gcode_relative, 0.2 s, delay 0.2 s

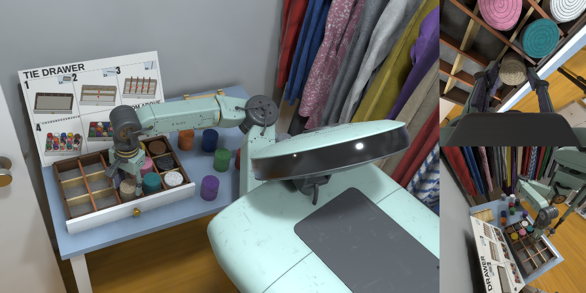R 619 113 75, 0 0 -100, -91 -41 0, 56. Base. Camera -74 469 1056, 49 -50 -72, -61 -78 12

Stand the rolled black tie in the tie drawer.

G91 G1 X0.0 Y0.0 Z3.2 A0.0 B0.0 C0.0 S67.3
